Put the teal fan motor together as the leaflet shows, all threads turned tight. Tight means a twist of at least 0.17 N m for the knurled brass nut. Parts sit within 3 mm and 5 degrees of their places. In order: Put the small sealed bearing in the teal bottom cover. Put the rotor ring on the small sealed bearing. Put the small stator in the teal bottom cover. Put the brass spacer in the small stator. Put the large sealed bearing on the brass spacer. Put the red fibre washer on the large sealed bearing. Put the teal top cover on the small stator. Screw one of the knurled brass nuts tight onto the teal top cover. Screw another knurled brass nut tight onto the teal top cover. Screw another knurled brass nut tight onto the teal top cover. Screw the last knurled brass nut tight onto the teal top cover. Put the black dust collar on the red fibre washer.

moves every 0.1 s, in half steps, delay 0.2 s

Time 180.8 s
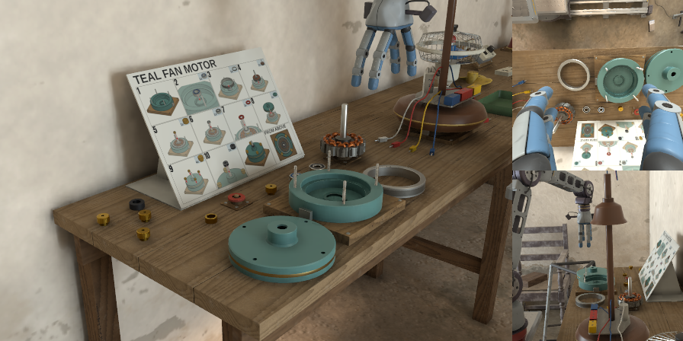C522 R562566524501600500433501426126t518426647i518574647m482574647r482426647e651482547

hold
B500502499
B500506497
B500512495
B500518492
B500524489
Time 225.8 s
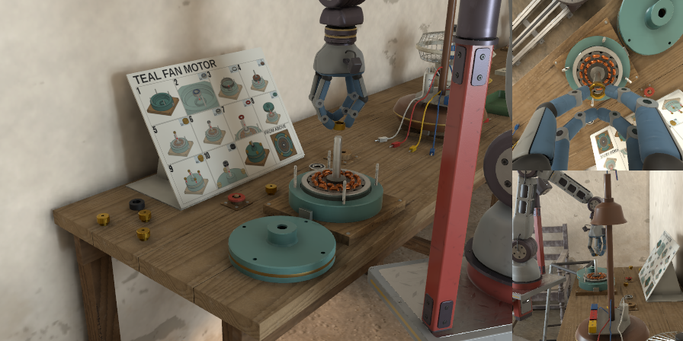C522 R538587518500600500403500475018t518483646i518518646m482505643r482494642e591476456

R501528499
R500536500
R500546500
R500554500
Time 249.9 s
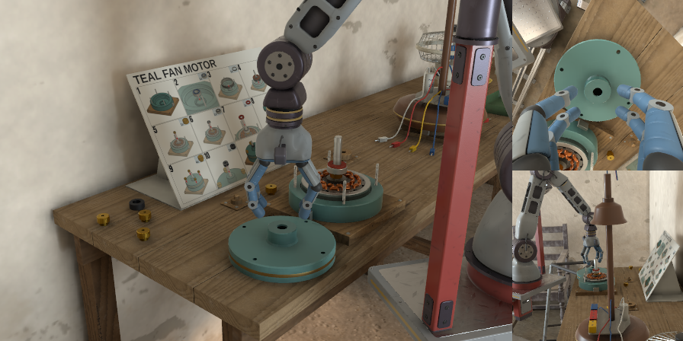C522 R510612470500600500400500510056t519464647i518537647m482536647r482464647e571480452

R501544501
R500530500
R500516500
hold
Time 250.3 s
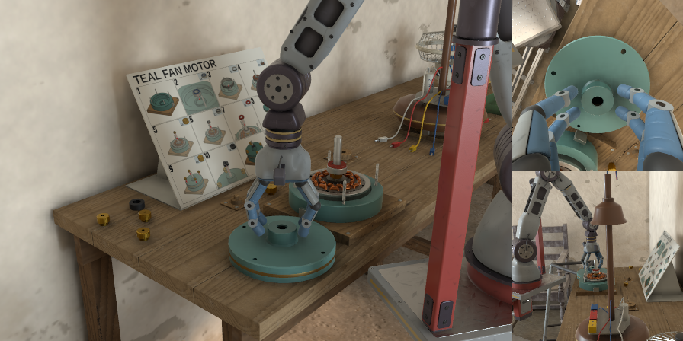C522 R510621470500600500400500510056t519464647i518537647m482536647r482464647e564483454

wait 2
Rt500504500i500496500m500496500r500504500
R501500501t500507500i500493500m500493500r500507500
Rt500510500i500490500m500490500r500510500
Rt500511500i500489500m500489500r500511500
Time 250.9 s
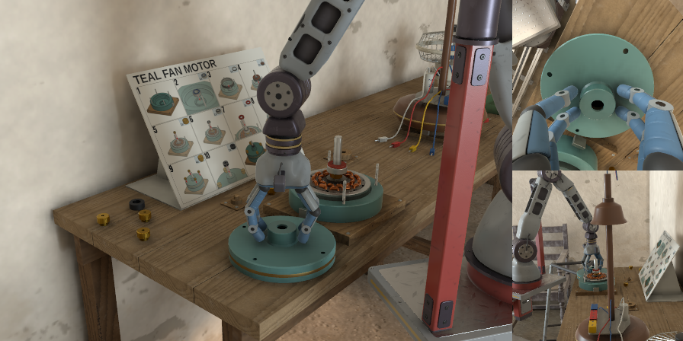C522 R510623470500600500400500510055t519465647i518536647m482535647r482465647e562483455

Rt500511500i500488500m500488500r500512500
Rt500500499i500495500m500492500r500512500
Rt500507497i500489496m500490497r500509497
Rt500521492i500471488m500472488r500527488
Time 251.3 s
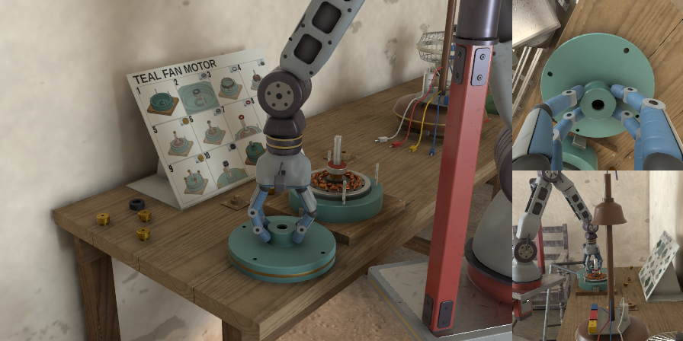C522 R510623470500600500400500510035t519475648i518527648m482525648r482476648e562483455

Rt500526490i500464483m500465483r500534483
hold
Rt499526489i500463482m500464482r500535482
Rt499529487i500459479m500461479r500539479
R501496499t499533484i500454474m500455474r500544474
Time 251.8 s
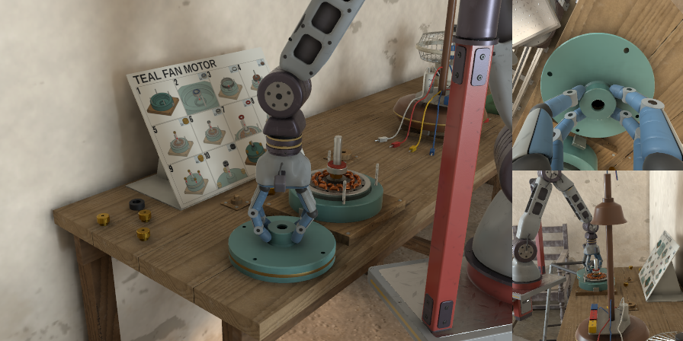C522 R510623471500600500400500509032t519476646i518525647m482524647r482477646e562483455

R500486500
R500468500
R499438501500494500500
R503414503500488500500
R507390510500482500500
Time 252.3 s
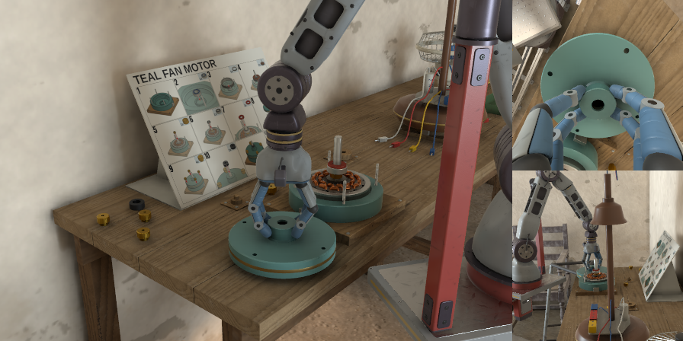C522 R510617471500600500400500508032t519477646i518525647m482523646r482477646e567481453

R512382519500478500500
R519384529500472500500
R527392539500468500500
R537404554500466500500
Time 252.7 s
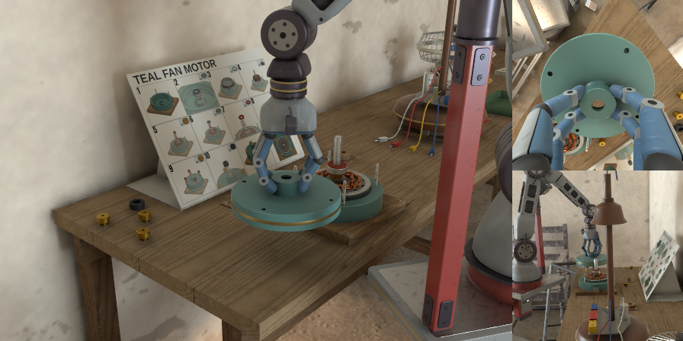C522 R512595474500600500400500492032t519477646i518525647m482523646r482478646e584476449

R546418568501466499500
R555436579501466499500
R559452586501468499500
R565468591501470499500
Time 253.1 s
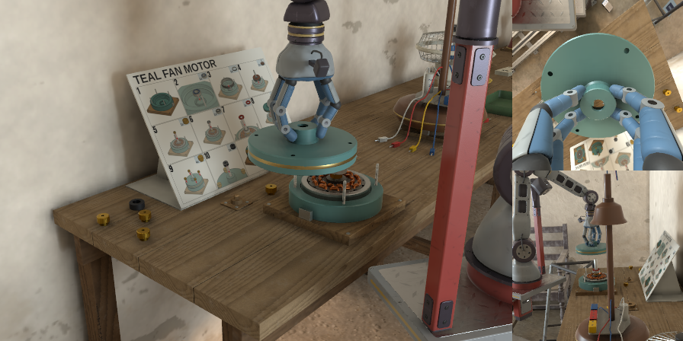C522 R522578488500600500406500467032t519477646i518525647m482523646r482478646e596475446

R565476591501472499500
R558488585501478499500
R549502571501484499500
R533514547501490501500
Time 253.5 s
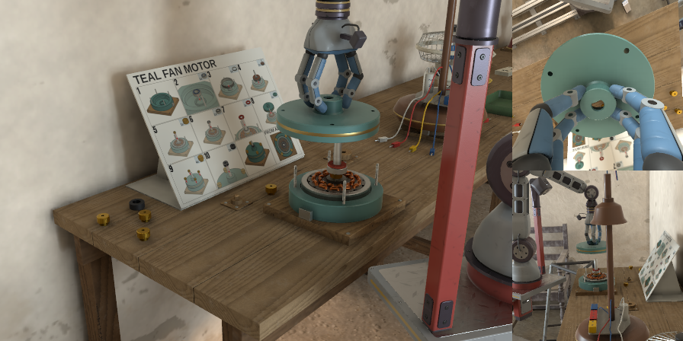C522 R534573507500600499414500449032t519477646i518525647m482523646r482478646e598475447

R516518524
R505514510501498499500
hold
hold
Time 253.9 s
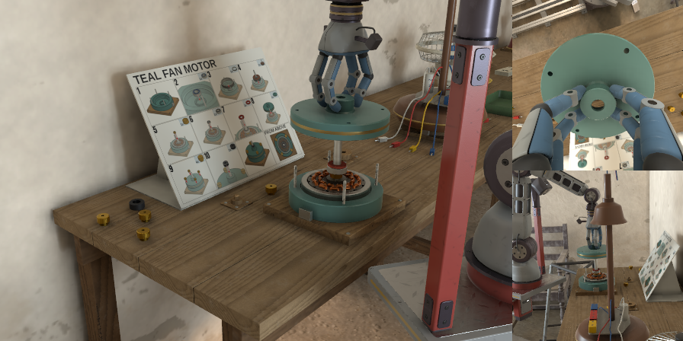C522 R539577513499600500416499445032t519477646i518525647m482523646r482478646e597475449

hold
R499504499
R499516499
R500534500
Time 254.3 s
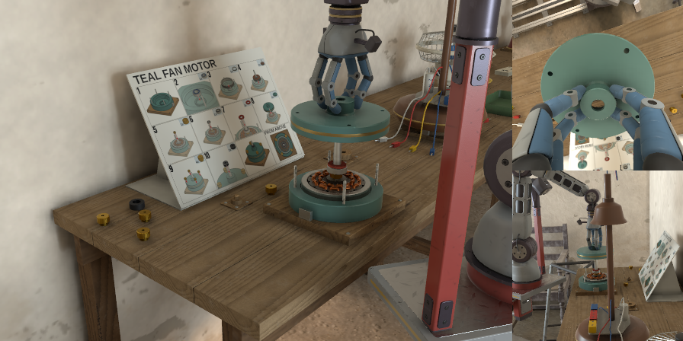C522 R539577513500600500417500445032t519477646i518525647m482523646r482478646e596475450

R500544500
R500552500
R500550500
R500548500
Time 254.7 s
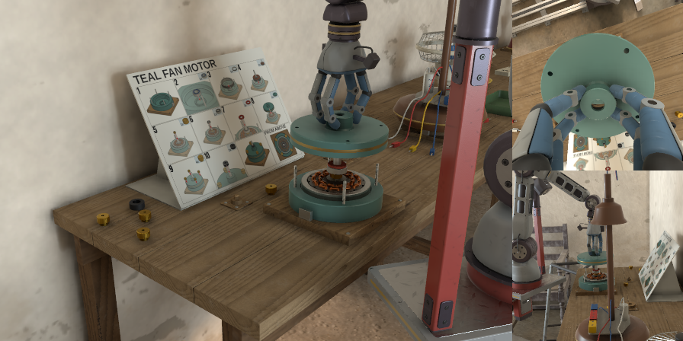C522 R539586513500600500417500445032t519477646i518525647m482523646r482478646e594475453

R500540500
R501536499
R500530500
R500538497
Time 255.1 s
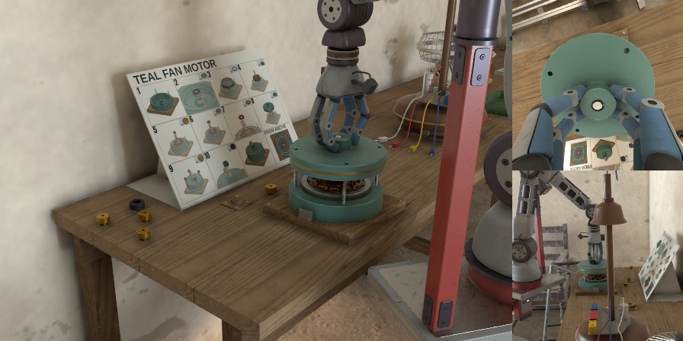C522 R539598513500600500417500445032t519477646i518525647m482523646r482477646e588477458

R500544497
R501538499
R501524499i501454473m501456473r501544473
R500510497
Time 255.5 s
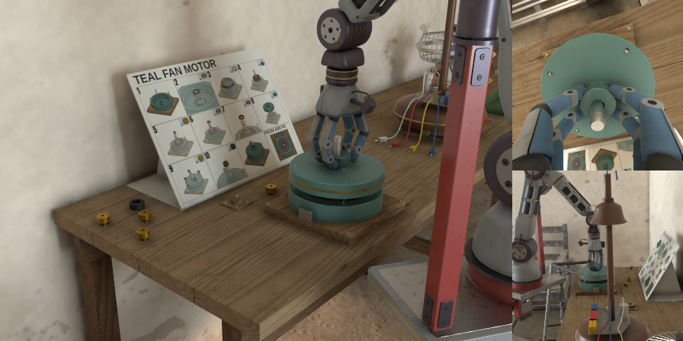C522 R539607513500600500417500445032t519477646i518525647m482523646r482477646e584478463

hold
Ri501455474m501456474r501544473
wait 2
R500500500t499519493i501472489m501473489r501527489
Rt500502500i500497500m500497500r500503500
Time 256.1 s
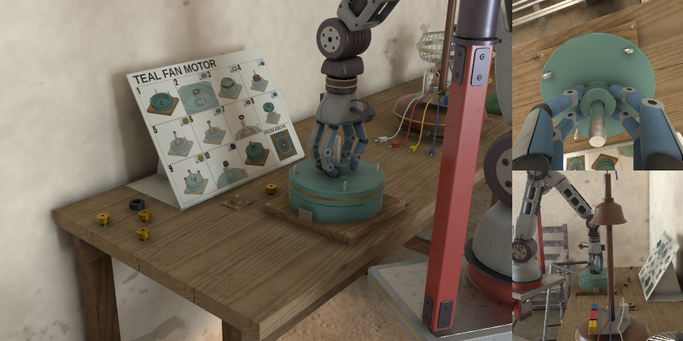C522 R539609513500600500417500445032t519477646i518525646m482523646r482477646e583479465

R500500500t500499500i500500501m500500501r500499500
Ri500500499m500500499
Rt500500499i500500499m500500499r500500499
Rt500500499i500500499m500500499
Rt500496500i500503500m500504500r500497500
R501498499t499491500i500508500m500509500r500491500
R501488499t499490501i500510500m500511500r500488500
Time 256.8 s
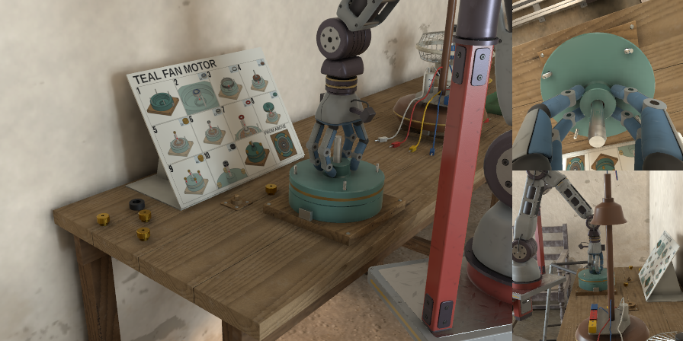C522 R539609513500600500417500445038t519473646i518528647m482526646r482474646e583479465

R500476500t499495500i500506500m500507500r500492500
R499472501t500499500i500502500m500502500r500497500
R500474500i500499500
R500482500r500501500
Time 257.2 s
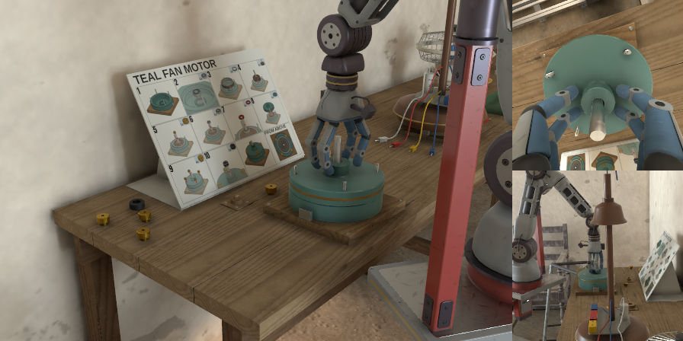C522 R539607513500600500417500445055t518464647i518536647m482535646r482465647e584478463

hold
hold
hold
R500484500t500503500i500497500m500497500r500503500
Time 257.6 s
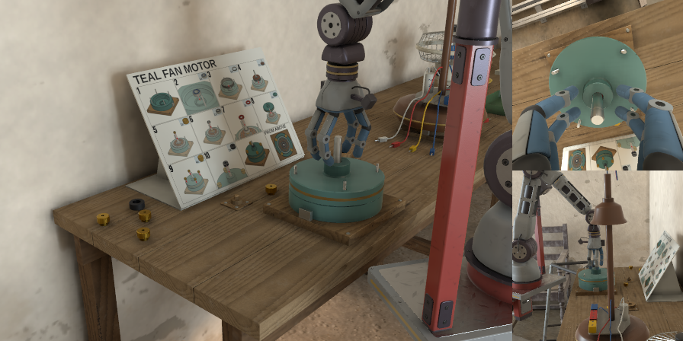C522 R539603513500600500417500445054t519465646i518535647m482535647r482465647e586477461

R500462500t500507500i500493500m500493500r500507500
R500432500t500509500i500495500m500495500r500505500
R496416502t500505500i500495500m500495500r500505500
R486428509500496500500t500504500i500495500m500495500r500505500
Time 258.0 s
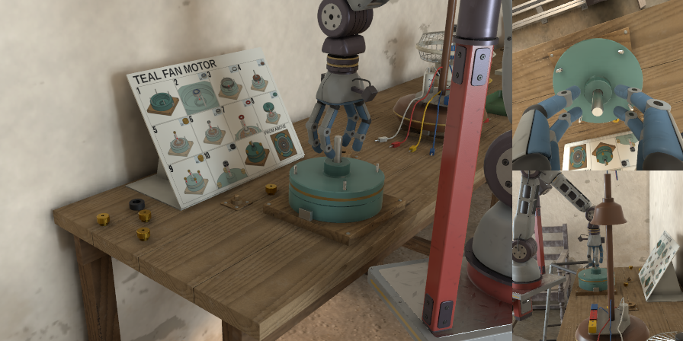C522 R539595513500600500417500445043t519471646i518530647m482530647r482470647e590476457

R469458521500490500500t500504500i500493499m500493499r500507499
R446496537499482499500t500514495i500479493m500479493r500521493
R425528550500472500500t500500501i500499500m500499500r500501500
R415556558500464500500
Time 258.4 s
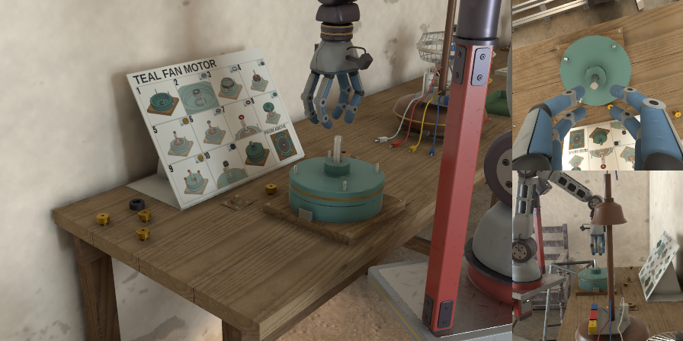C522 R534585516500600500419500441032t519476646i518524646m482524646r482476646e591476455

R415568558500458500500t500493502
R415582558500456500500
R421586552501458501500
R433594544501462501500
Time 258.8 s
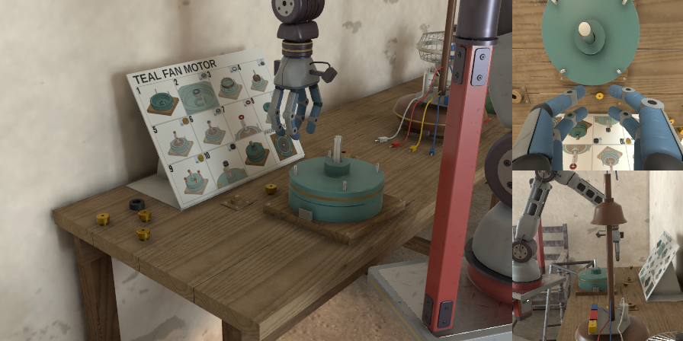C522 R516597528501600500438500421032t519475647i518524646m482524646r482476646e575482470

R449594534501470501500
R468576522501482501500
R486550509501490501500
R497524503
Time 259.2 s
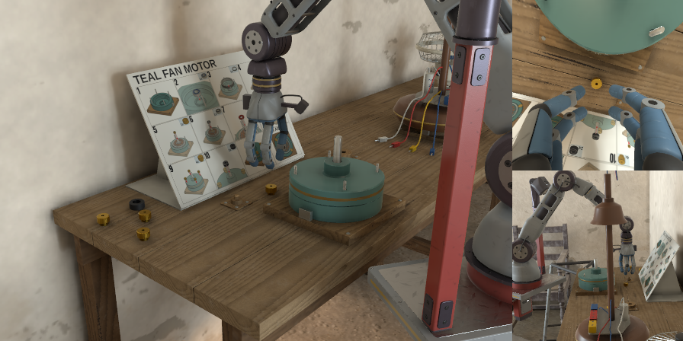C522 R503616536501600500460500408033t519475646i518525646m482525646r482475646e558494485

R500508500
hold
hold
R500508500
R500518500
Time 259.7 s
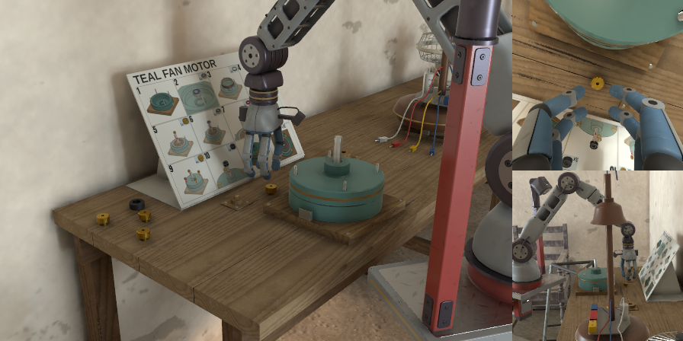C522 R502621537500600500462500407033t519475646i518525646m482525646r482475646e555497488

R499534499
R499542499
R499538499
R501524499
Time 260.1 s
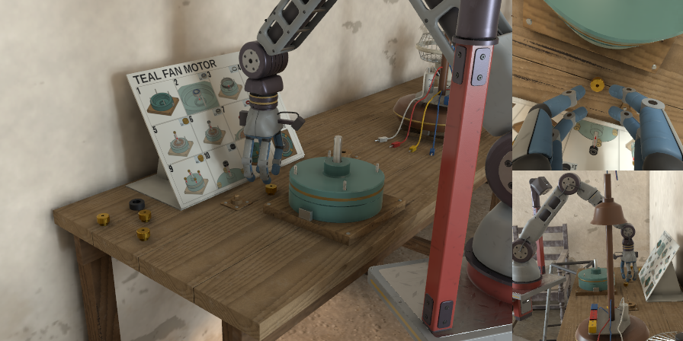C522 R502624537500600500462500407033t519475646i518525646m482525646r482475646e553499489

R500512500
hold
hold
hold
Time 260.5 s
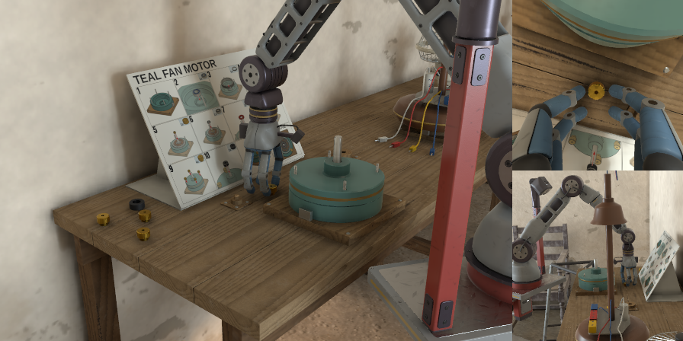C522 R502630537500600500462500407033t519475646i518525646m482525646r482475646e551501491

R501500501t500503500i500497500m500497500r500503500
Rt500506500i500493500m500494500r500507500
Rt500509500i500490500m500490500r500510500
R499500501t500510500i500489500m500489500r500511500
Rt500501500i500499500m500499500r500501500
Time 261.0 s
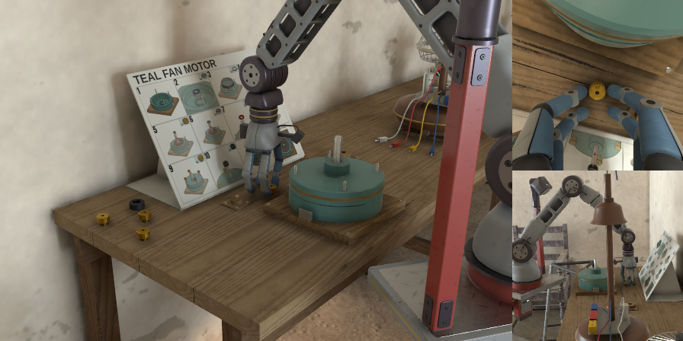C522 R502630537500600500462500407025t519479646i518521647m482521646r482479647e551501491

Rt500504498i500492496m500495497r500505497
Rt500509495i500484492m500489494r500511494
Rt500512495i500481492m500485493r500515493
Rt500512495i500483493m500489495
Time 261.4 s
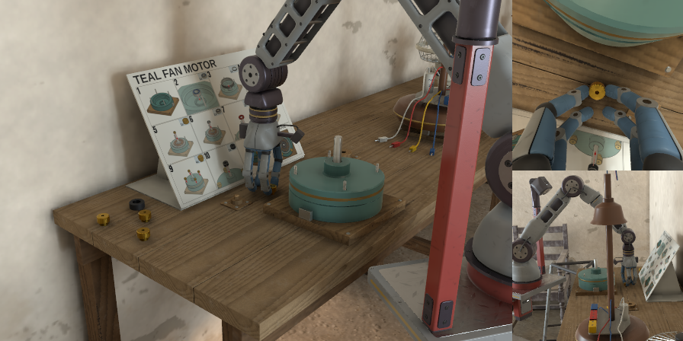C522 R502630537500600500462500407019t519482646i518517646m482513645r482487645e551502491

Rt500514495i500481493m500492497r500508497
R500496500
R501480499500496500500
R503456497500486500500
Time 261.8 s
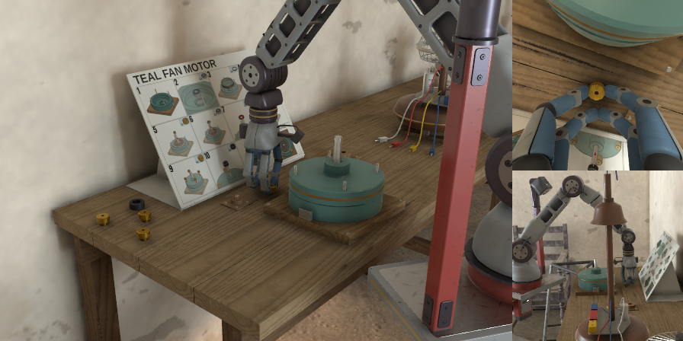C522 R502630537500600500462500407017t519483646i518517646m482506642r482494642e551501491

R505418489500460500500
R509390476500434500500
R520386450500412500500
R532404425500400500500
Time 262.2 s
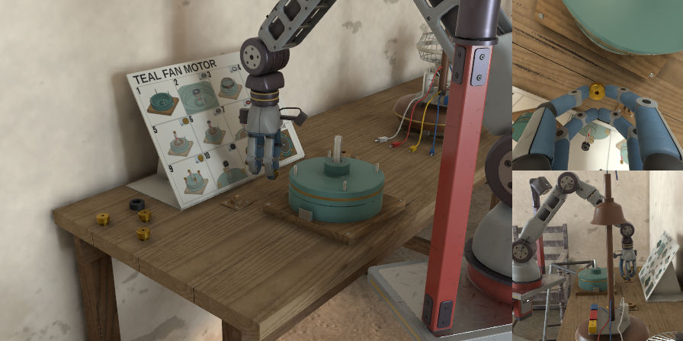C522 R503618536500600500482500402017t519483646i518517646m482506642r482494642e555497487

R541430404501404499500
R544456398500418497500
R536484418499448499500
R524502448499474499500
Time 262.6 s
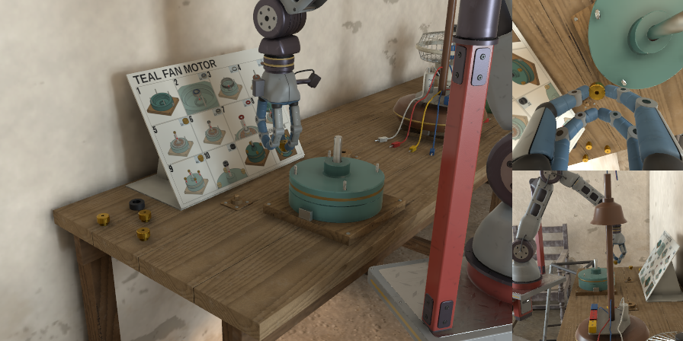C522 R510600519500600501548501412017t519483646i518517646m482506642r482494642e569484471

R509506476
hold
hold
R501500501
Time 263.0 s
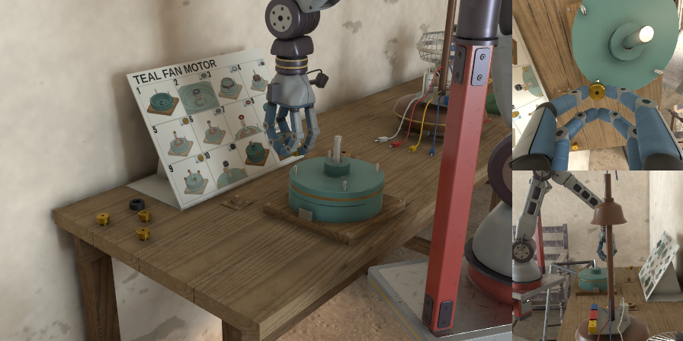C522 R515599509500600500563500422017t519483646i518517646m482506642r482494642e575480463

R500502500
R500510500
R500522497
R501530499
R500532500
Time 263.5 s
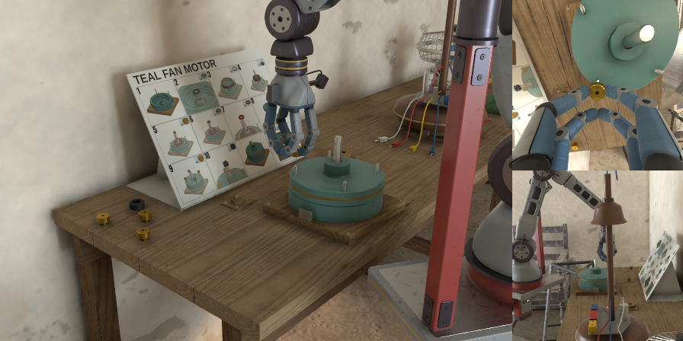C522 R515600509500600500563500422017t519483646i518517646m482506642r482494642e575480464

R500530500
R499524499
R501514499
hold
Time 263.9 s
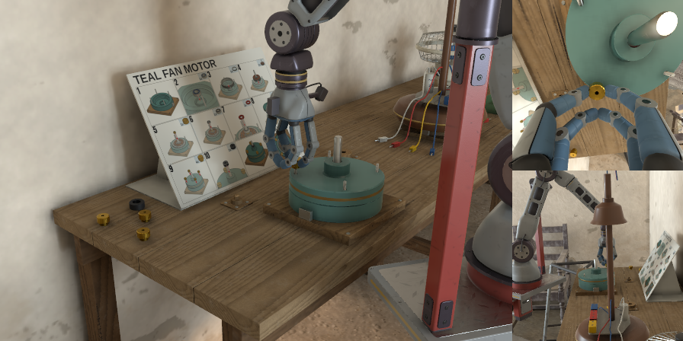C522 R515607509500600500563500422017t519482646i518516646m482506642r482494642e571482467

hold
hold
R499500501500522500500
R496500504499548501500
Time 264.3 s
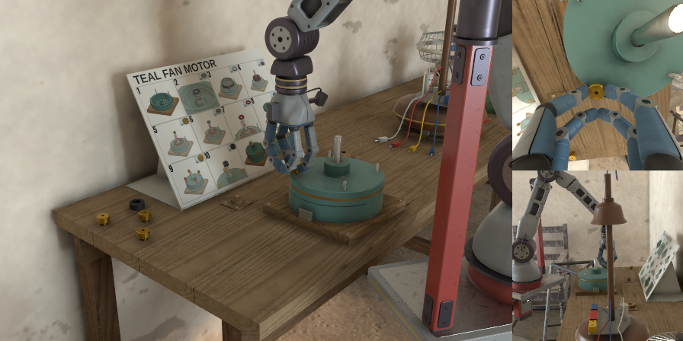C522 R515608509500600500563500422017t519482646i518516646m482506642r482494642e571482467

R496500510499580501500
R495500514500604500500
R498500517499618499500
R503500517499620501500
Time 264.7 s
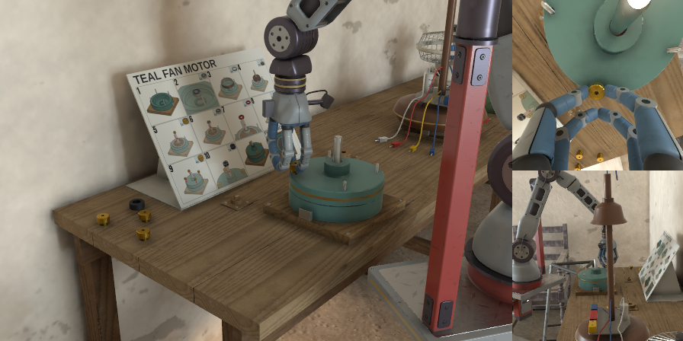C522 R514608511500600500525500403017t518482646i518516646m482506642r482494642e570483467

R508500515499620501500
R509500514499620501500
R513500512500620500500
R514500508500618500500
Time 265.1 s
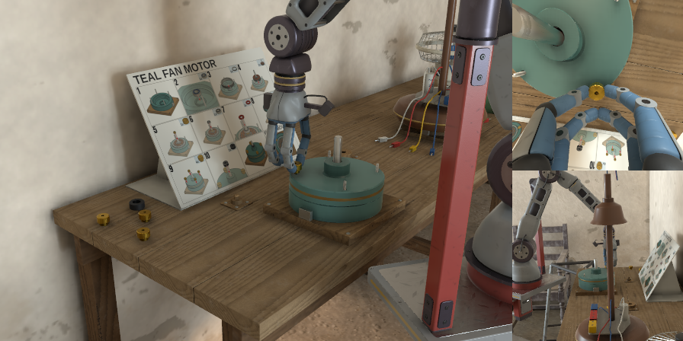C522 R514608515500600500442500418017t518482646i518516646m482506642r482494642e570483469

R517500505499618501500
R518500501499620501500
R518500498499620501500
R517500494499618501500
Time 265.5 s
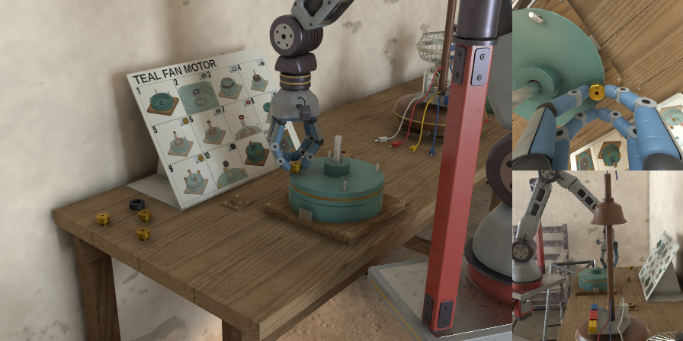C522 R518608517500600500400500502017t518483646i518516646m482506642r482494642e571483470

R515500490500618500500
R514500485500620500500
R511500483499620501500
R508500483499618501500
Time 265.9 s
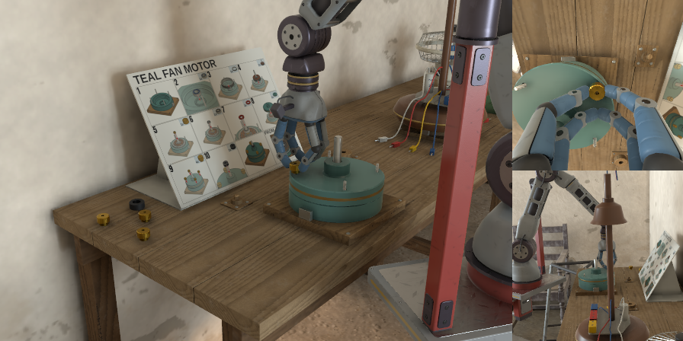C522 R521608515500600500437500578017t518483646i518517646m482506642r482494642e574482469

R504500481499618501500
R499498480500618500500
R495498482500618500500
R491500483499618501500
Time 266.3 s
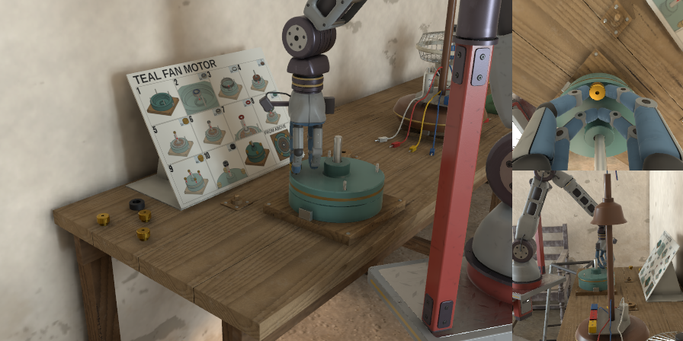C522 R522608511500600500519500598017t518483646i518517647m482506642r482494642e575481466

R490500485499618501500
R487500488499620501500
R484500491499620501500
R483500495500618500500
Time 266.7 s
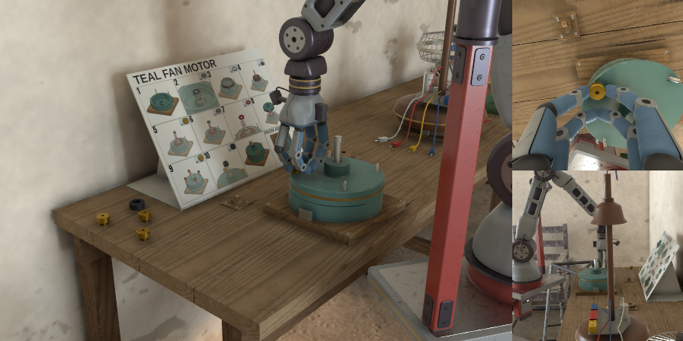C522 R521608509500600500581500559017t519483646i518517647m482506642r482494642e575481466

R483500498500618500500
R484500502499612501500
R490498502499572501500
hold
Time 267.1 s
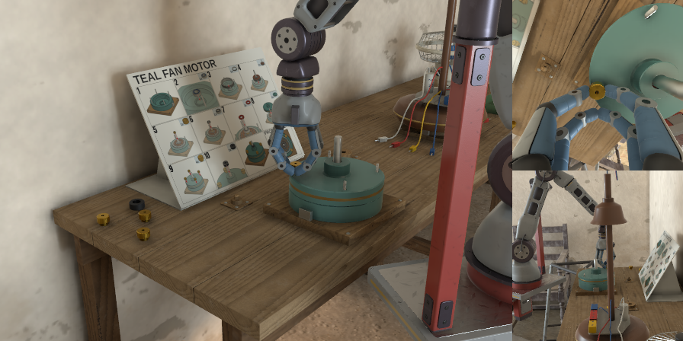C522 R517608508500600500597500476017t519483646i518517647m482506642r482494642e573481466

R500500500500504500500
hold
Rt500511496i499486495m500494498r500506498
R501500499500492500500t500504498i500495498m500498499r500502499
R503500497500484500500t500499500i500501500m500501500r500499500
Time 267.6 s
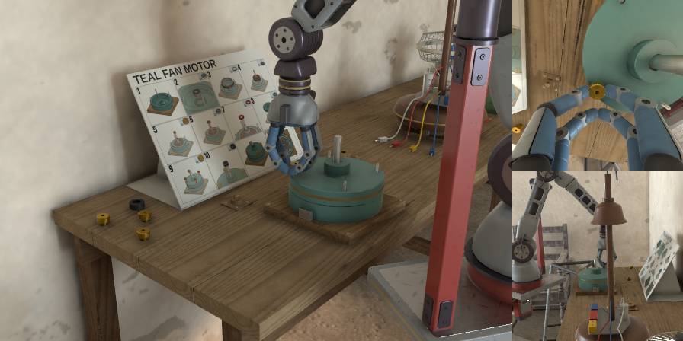C522 R516608508500600500590500456017t519483646i518517647m482506642r482494642e572482466

R504500496500474500500
R506500497500462500500t500499500m500501500r500499500
R510500498501430499500i500501500m500501500r500499500
R516498501501400499500t500498500i500503500m500503500r500497500
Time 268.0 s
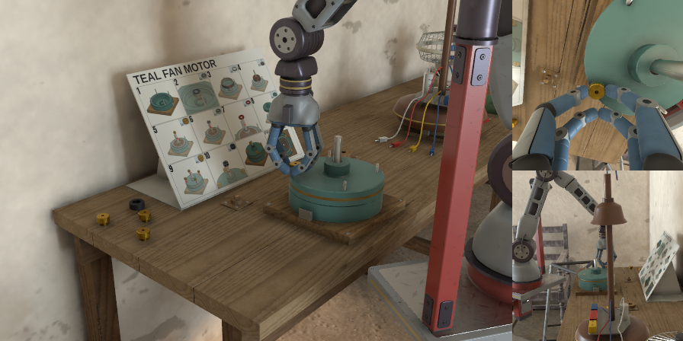C522 R517608508500600500595500470021t519480647i518518647m482507643r482493643e572482466

R517496502500384500500t500497500i500504500m500503500r500497500
R517496505500380500500m500505501r500496501
R516498509501380499500t500500499i500501499m500508502r500492502
R513498515501380499500t500501500m500509503r500491503
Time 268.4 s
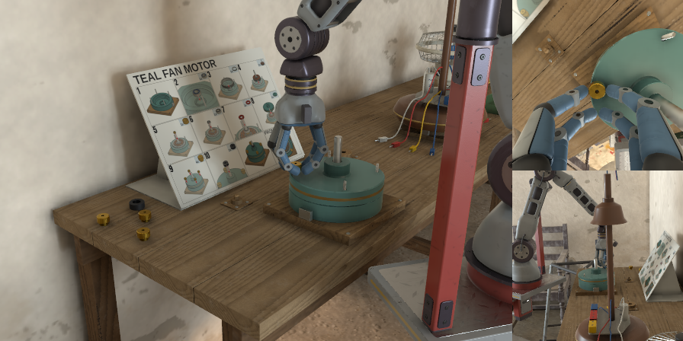C522 R519608508500600500595500530026t519478647i518521647m482510643r482490643e574481465

R509500517500380500500m500508503r500492503
R506500517500380500500r500494502
R502500518501380499500i500500501m500503501
R499500518501380499500
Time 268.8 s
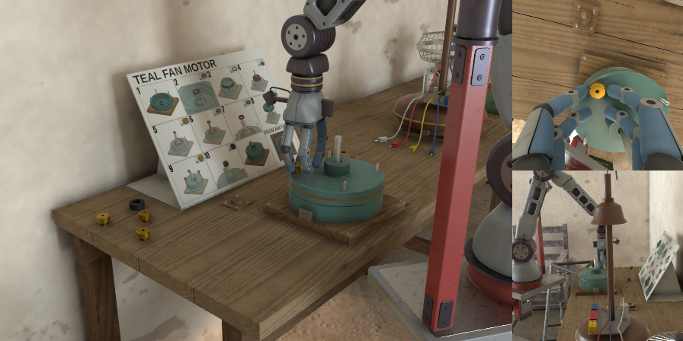C522 R522607511500600500538500593027t519478647i518522646m482519646r482482646e575481466

R495500517501380499500
R491500516500380500500
R488500513500380500500m500501500
R485500510501380499500
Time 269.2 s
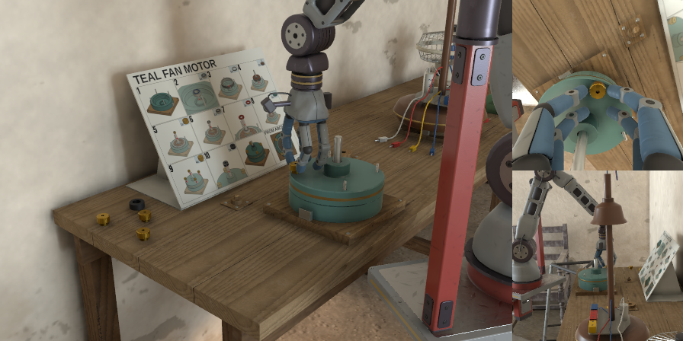C522 R522607514500600500453500588027t519478647i518522647m482521646r482479646e575481468

R482500508501380499500
R480502503500380500500
R480500498500380500500
R483500492501380499500
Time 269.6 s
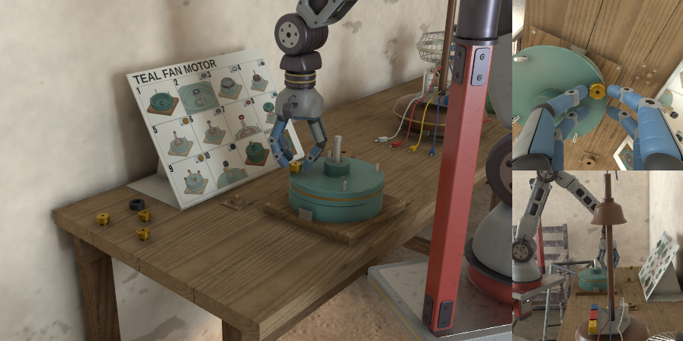C522 R518607517500600500400500509027t519478647i518522647m482522646r482479646e572483470

R484500491501382499500
R487500488500382500500
R490500485500380500500
R494500483500380500500
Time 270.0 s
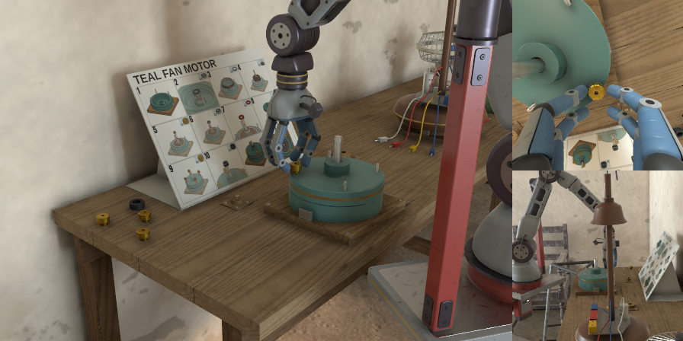C522 R515607515500600500429500430027t519478647i518522647m482522646r482479646e570483469

R497500483501380499500
R501500482501380499500
R504500481500380500500
R508500486500388500500
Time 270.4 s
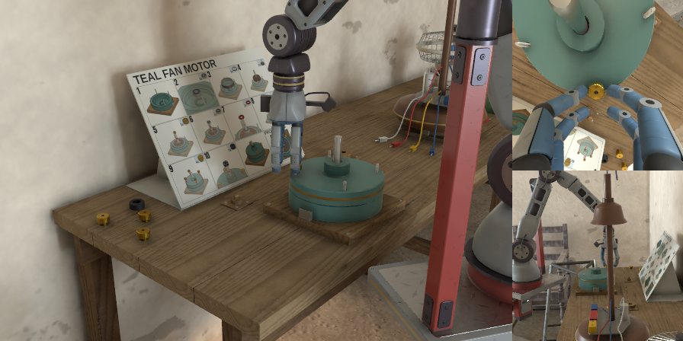C522 R514607512500600500498500400027t519478647i518522647m482522646r482479646e570483468

R505500491500430500500
R503500497500474500500
R500500500
R500500500500500500500
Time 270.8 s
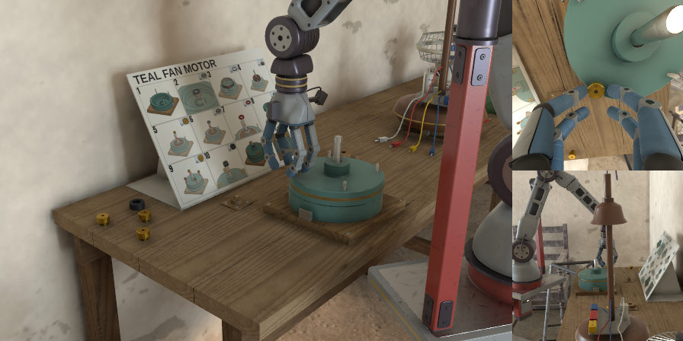C522 R515607509500600500565500424027t519478647i518522647m482522646r482479646e571482467

Rt500502500i500497500m500499500r500501500
R499502501500506500500t500506500i500494500m500495500r500505500
R497504503500512500500
R497504503500516500500t500500499i500495500m500495500r500505500
